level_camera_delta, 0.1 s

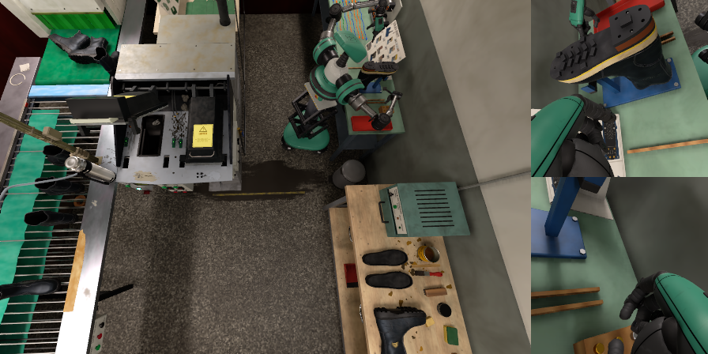R 1078 1548 1130, -1 100 0, 64 1 77, 13, tips 17 27 107, 17 65 108, 6 43 74, -9 40 66, -21 39 59. L 885 1323 1599, -10 97 22, -38 -24 89, 71, tips 15 12 123, 15 -104 124, 6 -43 74, -10 -40 66, -21 -39 59. Base. Camera 2448, 1 96 27, 100 -1 0

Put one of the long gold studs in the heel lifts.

R509537489499506499499t501501500i500501500m500500500r500500500l499500500 L500500500t500500500i501499500m500500500r500500500l500499499 B500500500
